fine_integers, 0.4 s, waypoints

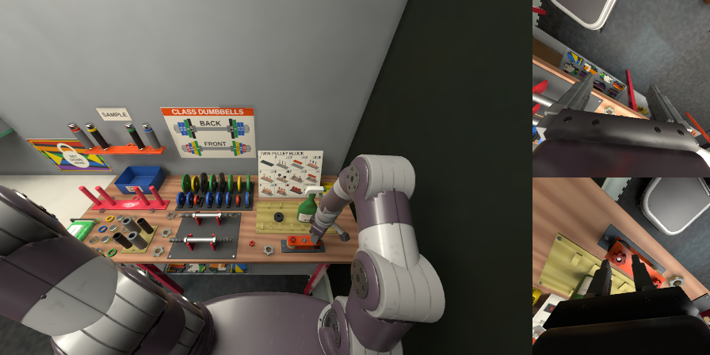R 378 -212 843, 1 1 -100, -75 66 0, 37. L 165 401 903, 0 -1 -100, -42 91 0, 94. Base. Camera 22 0 1538, 71 0 -70, 0 -100 0
37806,-21216,84324,-12965,28527,67,3722,16548,40141,90291,6774,-30656,87,9400,0,0,0

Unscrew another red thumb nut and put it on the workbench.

37866,-21732,82440,-7712,30434,2,3722,16515,40113,90301,6772,-30653,79,9400,-16,-4,0
